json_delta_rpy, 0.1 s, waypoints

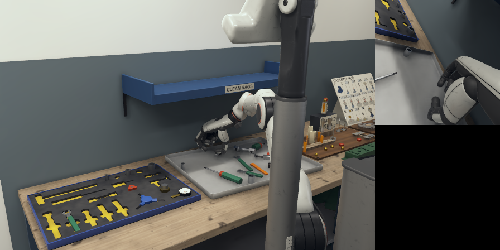R 800 -154 858, 17 1 -98, 68 72 13, 17, tips 24 40 154, 24 94 157, 9 61 105, -14 57 94, -30 56 85. Base. Camera -508 545 1436, 87 -39 -29, -41 -91 -1

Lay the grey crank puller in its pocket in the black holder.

{"arm": {"position": {"x": 23.6, "y": -43.7, "z": -3.1}, "rotation": {"roll": -0.5, "pitch": -0.7, "yaw": -0.6}, "thumb": {"thumb_x": 0.1, "thumb_y": 0.1, "thumb_z": 0.0}, "index": {"index_x": -0.2, "index_y": -0.3, "index_z": -0.1}, "middle": {"middle_x": 0.4, "middle_y": 0.8, "middle_z": 0.0}, "ring": {"ring_x": -0.1, "ring_y": 0.0, "ring_z": -0.5}, "little": {"little_x": 0.3, "little_y": 0.0, "little_z": 0.1}}, "base": {"forward": 0.2, "left": -0.1, "turn_left": 0.0}}
